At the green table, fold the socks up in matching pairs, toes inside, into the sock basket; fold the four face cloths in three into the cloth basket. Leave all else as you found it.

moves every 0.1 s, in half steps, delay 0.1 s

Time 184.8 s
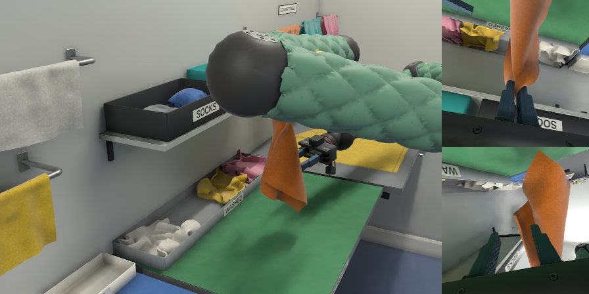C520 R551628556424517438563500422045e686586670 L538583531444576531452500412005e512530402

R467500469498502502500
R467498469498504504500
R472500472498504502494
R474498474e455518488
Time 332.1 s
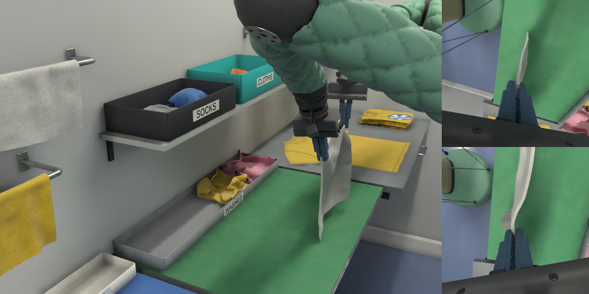C520 R592605571496599484402499518002e683525665 L567610524525595519414513549003e522504403

R545514482503534482500 L536492473481500510500
R543516482503534482500 L532494475481500510500
R537516483501528486500 L526498478483502507500
R525518488499520490500 L519506482486502503500e503484538
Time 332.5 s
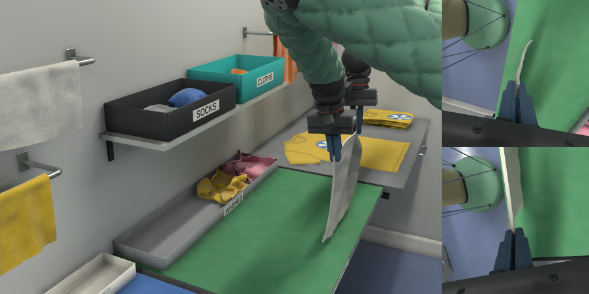C520 R600608568505599485410511542002e682524665 L573609519518598506413513548003e526494411

R511520493499510492500 L509514491492500501500
R502522498500504494500 L502520496
R498524498 L496524496498500498500
R496522500500500498500 L494524498498500496500e470546506
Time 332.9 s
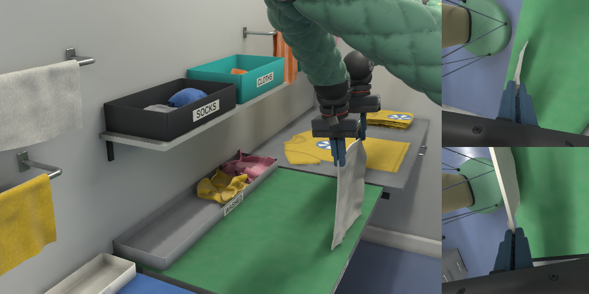C520 R603613567509598484414515548002e680526665 L575613518517598501413515548003e526492417

R492524503498500498500 L492524503e462564503
R483528507498500496500 L482530505498500498500
R475532514e472512498 L475532510500500498500
R469534519500500498500 L469536515500500498500
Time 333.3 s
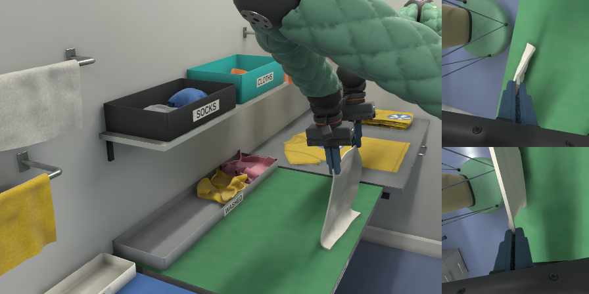C520 R600620568511598482414518548002e677529666 L572619519519598499414517548003e521501418

R467534517 L467536517500500498500
R467536517500500498500 L463536517498500498500
R465536519500500498500 L463536517498500498500e473554516
R465536519500500498500 L463538517e466572505
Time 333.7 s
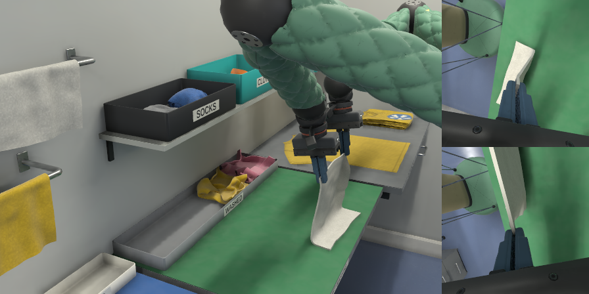C520 R593628573512598482414520547002e672532666 L565627523521598498414520548003e517508421

R463536517500500498500 L463538515500498498500
R463538517500500498500 L463536515
R465536517500500498500 L465536515500500498500
R467536519 L465536517498500498500
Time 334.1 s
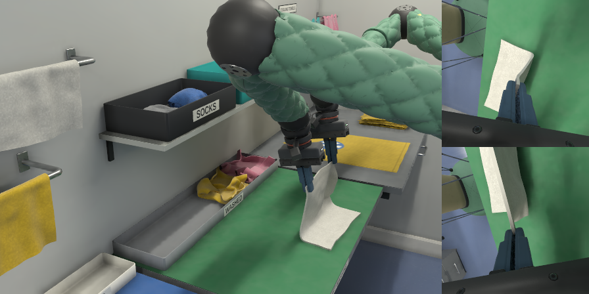C520 R585636577514597481415522547002e666536665 L557635527523597498414521547003e512519423

R465534519500500498500e463520495 L465536517498500498500
R465534519498500498500e463520493 L465536517500500498500
R463536519 L463538517500500498500
R465536519500500498500 L463536517500500498500e490534529
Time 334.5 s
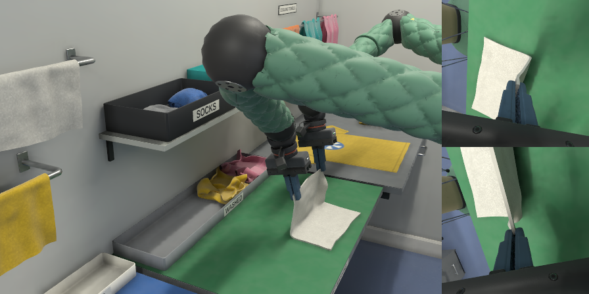C520 R577644581515597479415524547002e660540665 L550644532525597497415523547003e510526426

R465536519 L465536517
R465534519500500498500 L465534517500500498500
R467534517 L467534517498500498500
R469528515500498498500 L469528515
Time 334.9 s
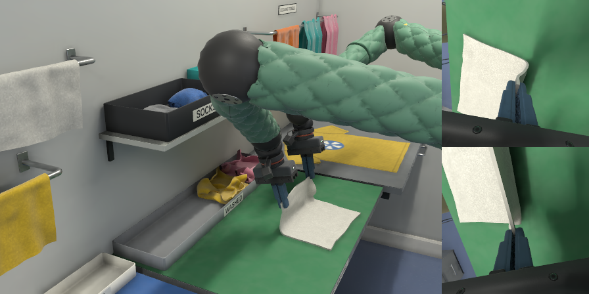C520 R570652585517596479415525547002e654544664 L542652536526596496415525547003e508532431

R473524514500500498500 L473524512500500498500
R475522512498500498500e469518490 L475522510500500498500e494530523
R477520512498500498500 L477522510498500498500
R477520512500500498500 L475520510498500498500
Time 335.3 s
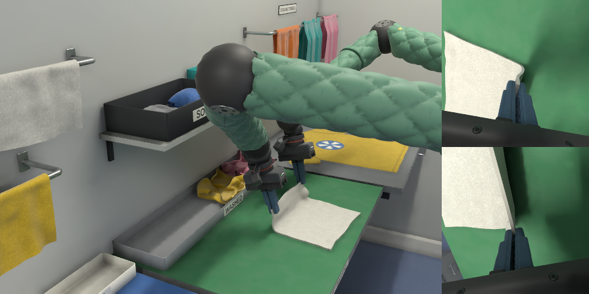C520 R564658588519596478416527546002e649548662 L536657539528596495416527547003e507537434

R477520512500500498500 L477520510
R477520512500500498500 L475520510500500498500
R479518512500500498500 L479520510500500498500
R486510505500500498500 L486510505
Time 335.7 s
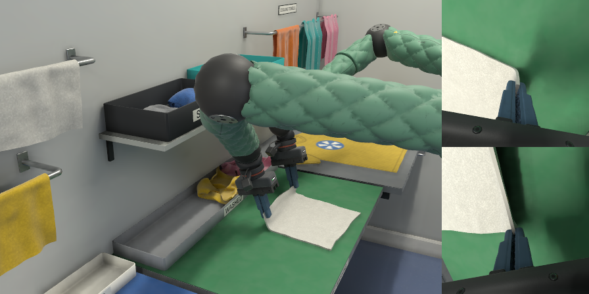C520 R559663591520595477416529546002e645551661 L531662542529595494416529547003e506542437

R496502500 L496502500
hold
hold
R492504505 L490506503498500498500
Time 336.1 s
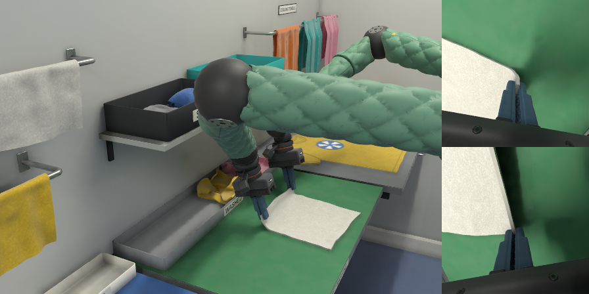C520 R558664592521595477416529546002e644552661 L530663542529595494416529547003e506544438

R483514509500500498500 L481516508e498524526
R485514507 L484514505e498522520
Le499514510
L502496496500500500500
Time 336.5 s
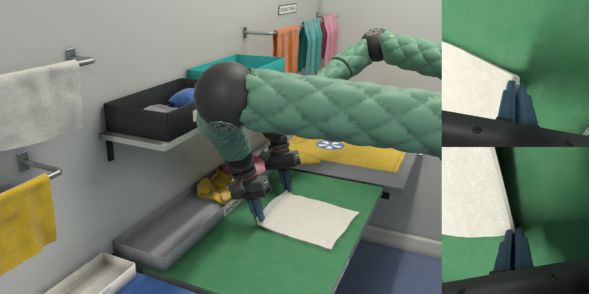C520 R555667593522595476417531546002e642554660 L527666544531595493417530546003e505546440

hold
hold
hold
R506486498507504509500 L504488496507502511500e497512486
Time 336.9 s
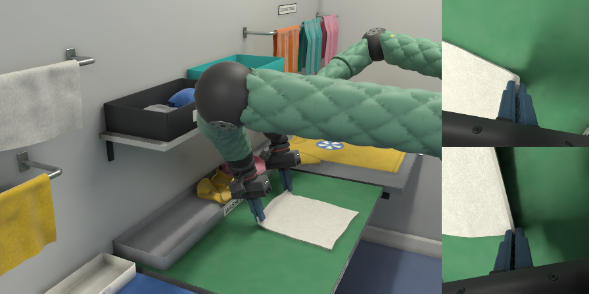C520 R555666593521595477417530546002e642554660 L528666544530595493417530546003e505546440

R511472493514506521500 L507474493514506523500e497502468
R521462486518506529500 L515468485516506529500e502482470
R528464480519502531500 L524470480517502531500e501486468
R536470475516500529500e533484511 L530476477517500531500e499500462
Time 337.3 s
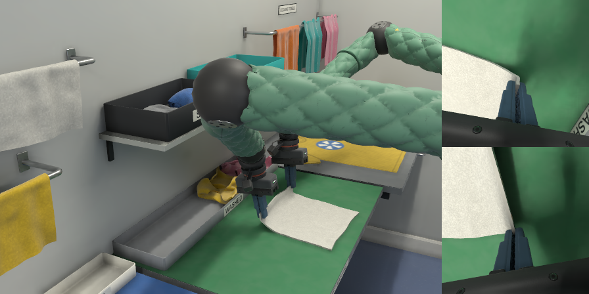C520 R558662591506599485415513551002e647549662 L530662542515599501415513551003e506543434

R540478473514500527500e541516517 L532480477516500529500e500500470
R530486477512500521500e536532517 L525488482512500521500e501494484
R521492486507500513500e521530510 L517494489507500513500e500496496
R515496489505500510500e513528507 L513496491505500508500e500500502
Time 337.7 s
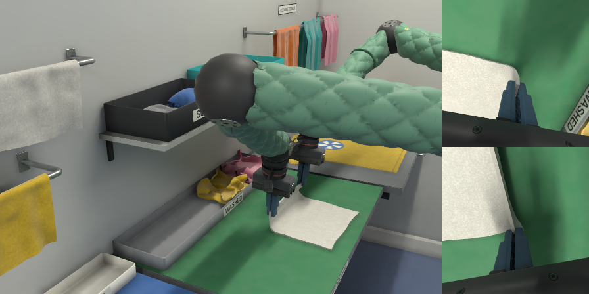C520 R565658587489599494414493551002e656549665 L535658538498599511414492551003e506541427

R515498489505500508500e511532507 L511496489505500508500
R517496487505500508500e515542509 L513496489505500510500
R515494485505500508500e525578512 L513496489505500510500
R515494487505500510500e537610513 L513496489503500508500e500510504
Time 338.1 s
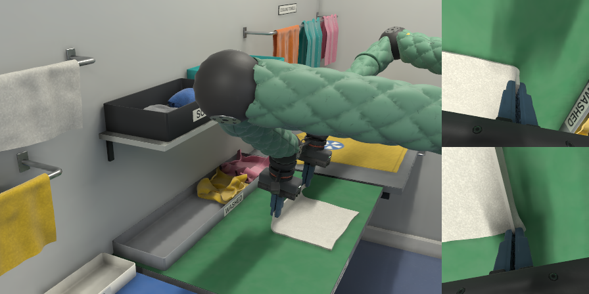C520 R567658585483599497415487551002e660554667 L538658537492599515415486551003e506539426

R517498491505500510500e545620510 L511498489505500508500e500506502
R519498490507500511500e545618504 L513498489505500512500
R521502486507500511500e540612499 L517502487505500512500
R521500486507500511500e536600493 L517500487507500511500
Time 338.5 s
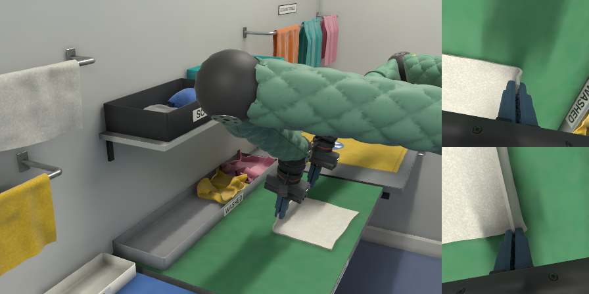C520 R571658583477597501416479550002e670577669 L540658535486597518416478550003e506539426

R519500484507500511500e531588491 L517500485507500511500
R521502484509500513500e533586489 L517502483507500513500
R525506484509500515500e537588485 L519506484507500515500
R529510482511500517500e541592481 L523508482509500517500e496538498
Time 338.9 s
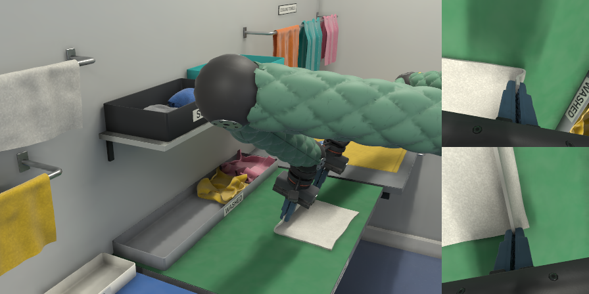C520 R575658580468595506418470549002e678596668 L544659532477595523419469549003e506541425

R531512481512500521500e544588476 L525510482510500521500e491558493
R528516480514500525500e550590474 L524516480512500525500e491580489
R528524480516500529500e556590469 L523522482514500529500
R521528484517502531500e554580468 L515526487517498531500
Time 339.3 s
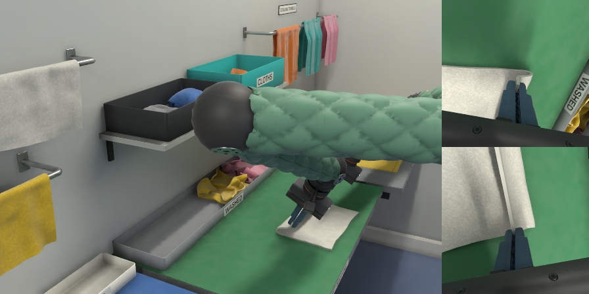C520 R581661576454588513424454545002e688614663 L549662529463588530425453546003e505551423

R515526491516502527500e548564472 L511524491516498529500e496580504
R507518493511500517500 L507516493509500517500e498564496
hold
L498498498
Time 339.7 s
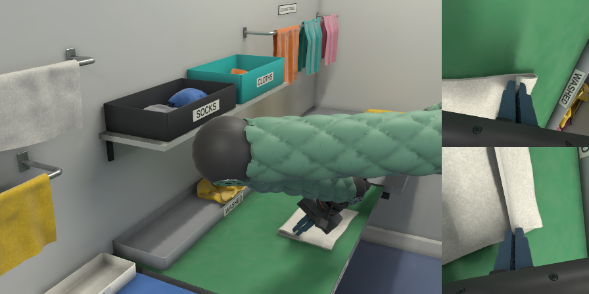C520 R583666575441578521432439541002e697627658 L551666528451579537433438541003e504566424

hold
hold
R498498500e502506496 L496498498
R496498500e505514494 L494498500
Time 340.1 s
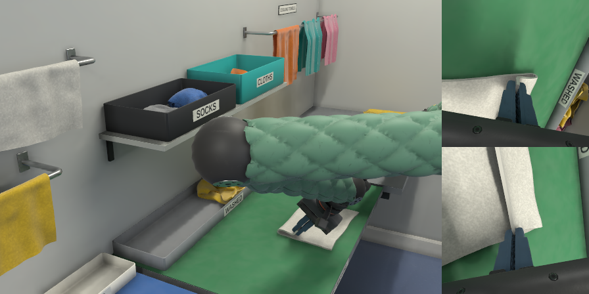C520 R583666575441578521433438541002e698627658 L551666528451579537433438541003e504566424

R494498500e503518492 L492498501
R494496502e501516492 L494498500
R496496500
hold
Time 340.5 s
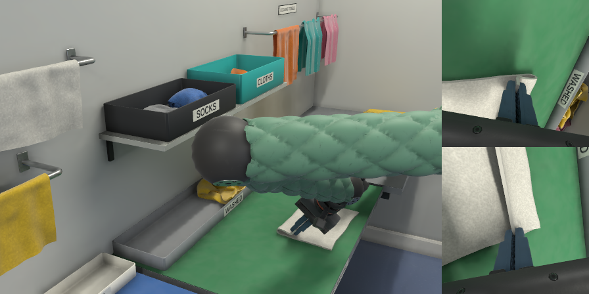C520 R582666575441578521432439541002e699631656 L550666529451579537433438541003e504566424

hold
R500498498500500500519 L500496498500500502519
hold
L500498498
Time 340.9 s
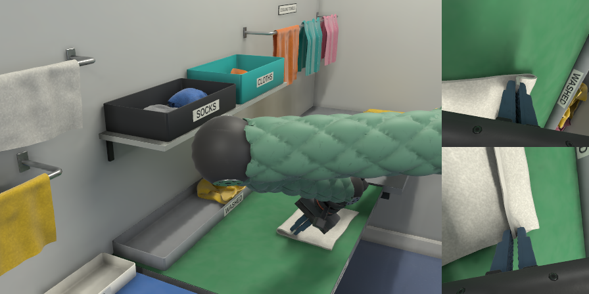C520 R582666576441578521433439541019e699631656 L549666529450578537433438541013e504566424

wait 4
R502498498
R502498496
hold
R500498496
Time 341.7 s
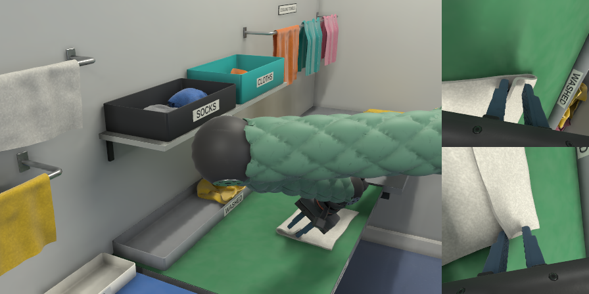C520 R582666575441578521433439541021e699631656 L549666529450578537433438541022e504566424

hold
hold
R502494496500500500516 L502494496500500498516
R509482493497500492500e491510493 L509482491497500492500
R517470489495502482500e485524487 L519468486493498489500
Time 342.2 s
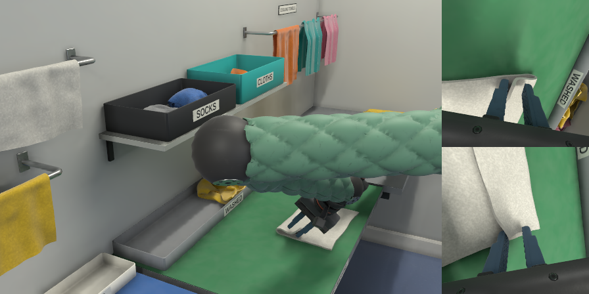C520 R582666575442579521432439541023e699631656 L550666528451579537433439541022e504565424

R523466484492502477500e478532482 L525462484489498485500
R523468482492504477500e472534478 L525466482487498483500
R523476482492504475500e466526483 L526474480486498479500
R524486478490504473500 L530484479484498477500
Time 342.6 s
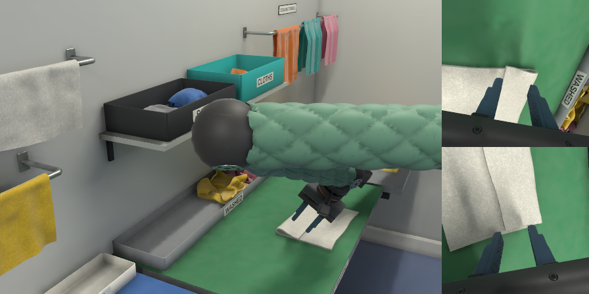C520 R587659572455588517424453546037e696636653 L554659525460587530426450545038e504558422

R526492476490506473500 L532494477482500475500
R528496474492506473500 L532496477480500474500
R528496474492504473500 L532496477482498473500
R528496474490504473500 L534496477482498475500
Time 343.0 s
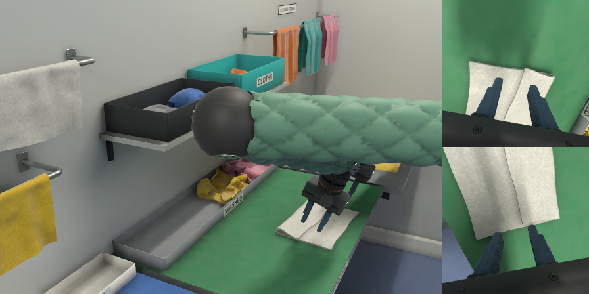C520 R592659568474596511419472551037e689640650 L561658521476595518418470549038e505553421

R528494474490506473500 L534496477480498476500e501486508
R526494476490506475500e474532474 L532496479482500475500e500488506
R519496482495504482500e484530477 L521496486489500483500
Re493516489
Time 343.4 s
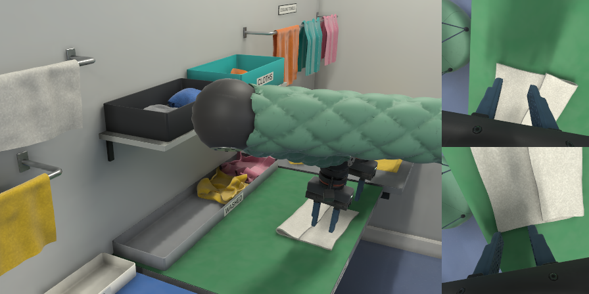C520 R597658563493600504417491556037e683644646 L567657517493600505414491551038e505550422

L502496498
hold
R502500498 L502502498
R504516496 L506518496
R507534491 L511536493
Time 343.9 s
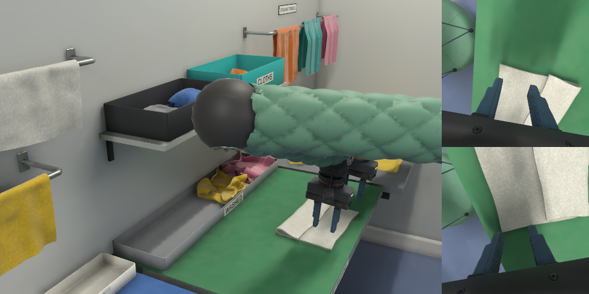C520 R598658562494600505417492556037e682646645 L568658516494600504414493551038e505550421

R509540491 L513542493
R509538491 L513542493
R507530493 L509532493
R504524496 L506524496
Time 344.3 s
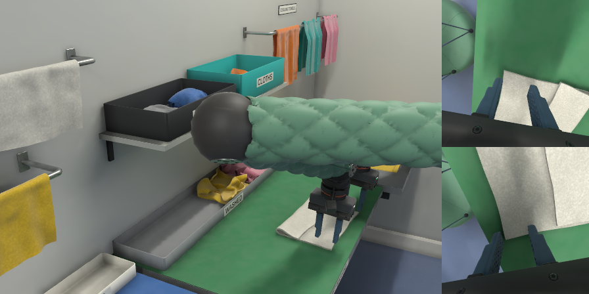C520 R599666561494600505417493556037e686649643 L570666515494600504414493551038e504556424

R502518496 L502518498
R502514498 L502516498e498508506
R502508498
hold
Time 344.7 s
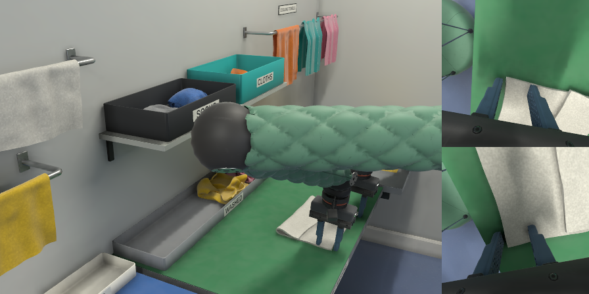C520 R600671560494600505417492556037e688650643 L570671515494600504414493551038e504560425

hold
R502504500500500500495 L500502500500500500495
hold
L500502500500500500495
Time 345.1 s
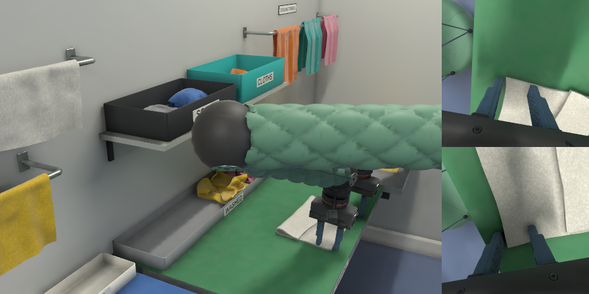C520 R600671560494600504417492556037e689650643 L570671515494600504414493551036e504559425

R502502500500498500495 L502502498500500500495
L502502498500500500495
R502502498500500500495 L504502498500500500495
hold
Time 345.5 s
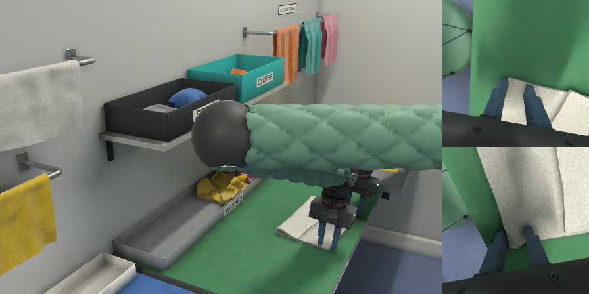C520 R600671560494600504417492555028e689650643 L570671515494600504414492551026e504560425

R502502498500500498495 L504502498500500500495
hold
R504502498500500498495 L502502498500500498495
hold
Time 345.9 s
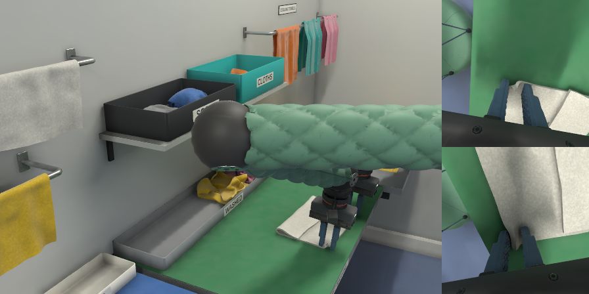C520 R599671561494600504417492556018e689650643 L570671515493600505414492551020e504560425

R504504498500500500495 L502502496498500498495
hold
R504504498500500498497 L504502498500500500497
hold
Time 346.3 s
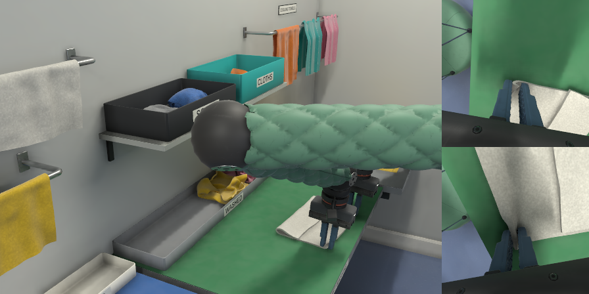C520 R599671561493600505417491556010e689650643 L570671515494600504414492551012e504559425

R504504496500500498497 L504502496500500500497
hold
hold
L502504496498500498500
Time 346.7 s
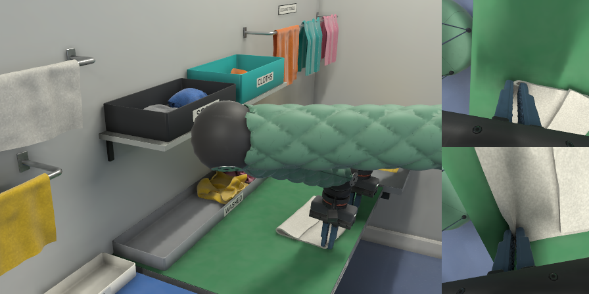C520 R599671561493600505417491556005e689650643 L570671515493600505414491551008e504560425

L502504496498500498497
R504504498498500498505
L504504496
hold
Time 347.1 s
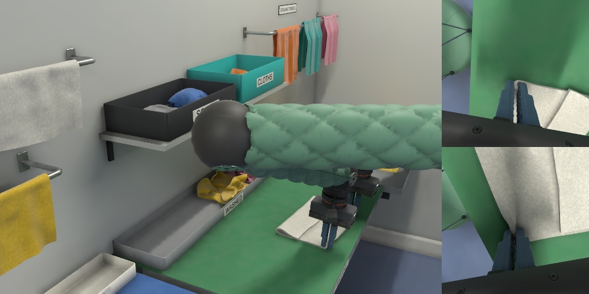C520 R599671561493600505417491556005e689650643 L570670515493600505414492551006e504559425

hold
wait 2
R500486500493502489500 L498486500493502491500
R494468502488502481500 L490468503488502481500
R487460509486502477504e458488505 L483460509486502477497
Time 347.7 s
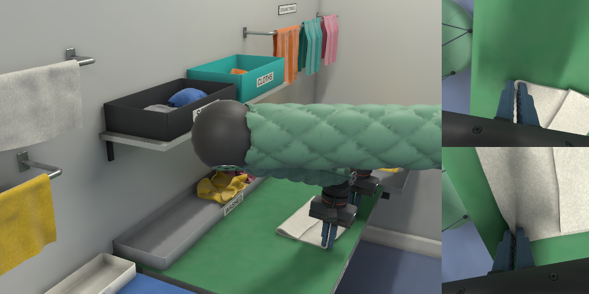C520 R599670561496600503417495556005e688650643 L570669515496600503415495552004e504558425

R481460514484502477500e455470518 L477460516486502477500
R474462520484502477500e454454528 L470462521486500477500
R468468523484500479500e454448528 L464468523486500477504
R464472525484500479500e456444528 L460472527486500477500
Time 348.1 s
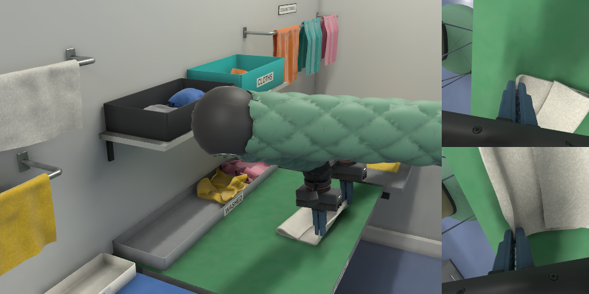C520 R595662564512599492419514557004e680644646 L565662519512599493416514552003e505552423

R462476527484500477500e456446526 L456478530486500477500
R460484527484500477500e458450522 L454486532486500477500
R460492527484500479500e459454517 L454494530486500477500
R464500527486500479500e463458513 L458500528486500477500
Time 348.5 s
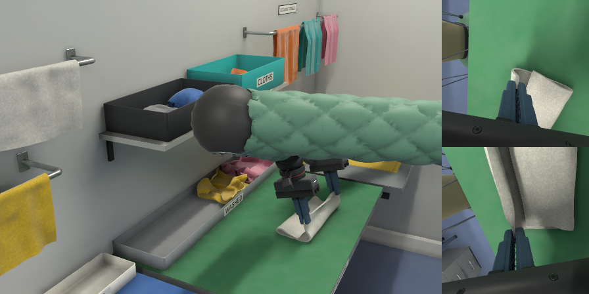C520 R587658570527594481423533554004e671633652 L556658525528594483420533550003e504553425

R468506525486500479500e463462511 L462506525486500479500
R472512520486500479500e462466507 L470514521486500479500
R477520516484500479500e466472505 L473520516486500479500
R483524511486500479500e466476501 L481526512486500479500
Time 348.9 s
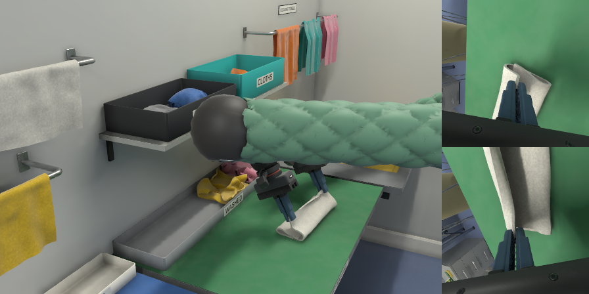C520 R580659575542586471429551549004e665624655 L547659531543586474427551545003e504559432

R489526507486500479500e468482499 L487528507488500479500
R494516502e478490498 L494518502493500487500
hold
R504496498500500500500
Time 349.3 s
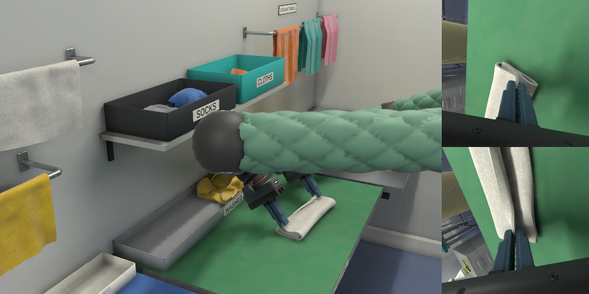C520 R577665578552577464437564544004e660620656 L544665533555577467435564541003e504567437

hold
hold
hold
hold
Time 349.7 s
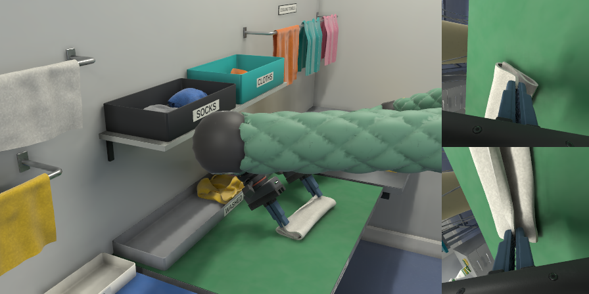C520 R577664577552577464437564544004e660620656 L544664533554577467435564541003e504567438

R500498498
R500498498
hold
hold
R502498498500500500520 L500498498500500500521
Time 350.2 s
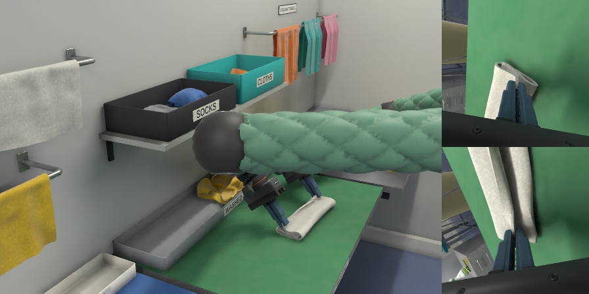C520 R577665578552577464437564544004e660620656 L544665533555577467435564541003e504567438

hold
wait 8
R502496498
hold
hold
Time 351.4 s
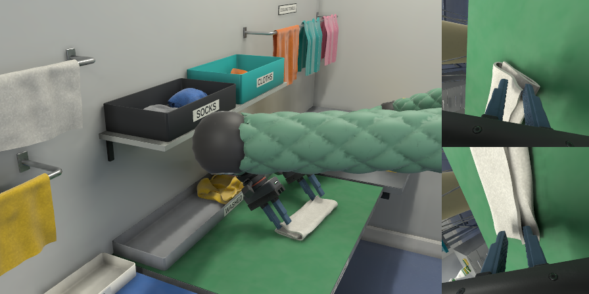C520 R577665578552577463437564544024e660620656 L544665533555577467435564541024e504567438

hold
R490488505e478480502 L490488503
R479478512e468460507 L479478510
R471470516e463446509 L471472514
R475474514e464450507 L475474512
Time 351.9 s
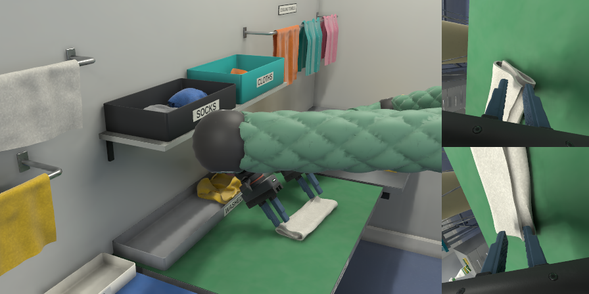C520 R575663579552577464437564544024e658615657 L542663535555577467435564541024e504566438

R485482507e474468502 L487484507
L496492502
R502496498
hold
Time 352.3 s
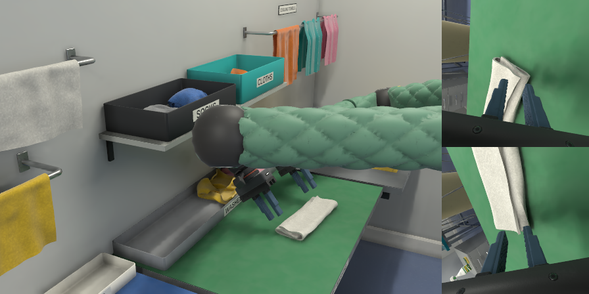C520 R571660581552577464437564544024e655608658 L538659537555577467435564541024e504564439

R500496498500498500524 L502498498500498502524
R502492496503488508500e482482499 L502492498503490508500
R502488496505478516500e478460506 L504486498503480516500
R504482496508474519500e478462504 L504482496506476520500
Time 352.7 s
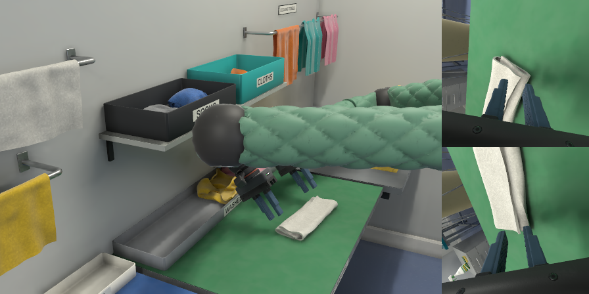C520 R571659581552578466434563542025e654606659 L538659537554578469432562539024e504563438

R504482496508472519500 L506482496506474520500
R504484498506472520500 L506484496505474518500
R502486498505472518500 L504484498505474518500
R502484496506470520500 L502484498506474520500e502472480
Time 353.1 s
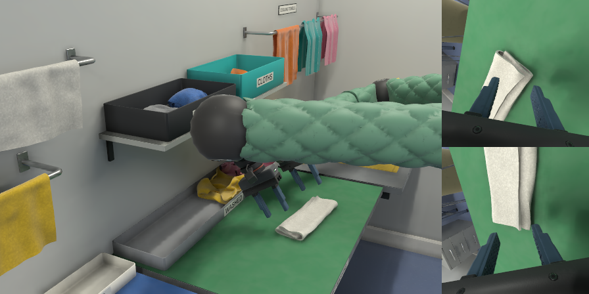C520 R572656581546586479419550530048e652600660 L539656537547586481418551527048e504558431

R502482496506472520500 L504484500506474520500
R502482496506472520500 L504482498506474520500
R502484496505472518500 L504482496506474520500
R502486496505472518500 L504484496505474518500
